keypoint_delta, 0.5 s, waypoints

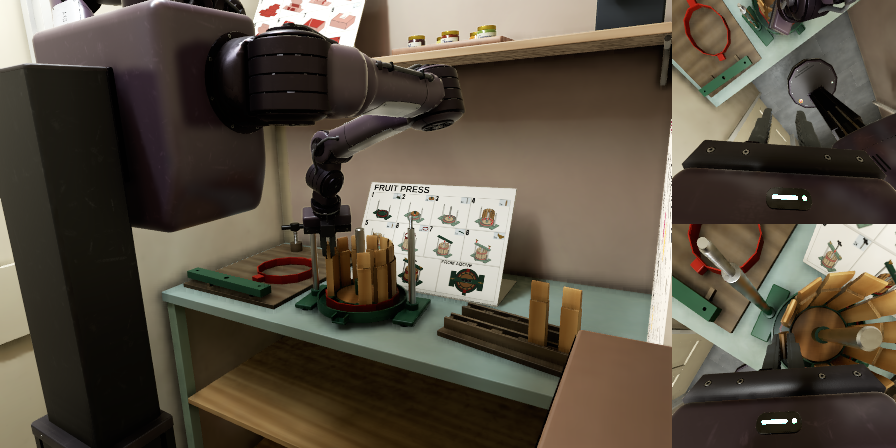R -37 336 1122, -2 91 41, 100 0 5, 8. L -211 16 1013, 0 100 0, 30 0 -95, 34. Base. Camera 495, -1 23 97, 100 5 0

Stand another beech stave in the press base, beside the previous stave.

R500511507510503495494503495 L500500499500499500500499500
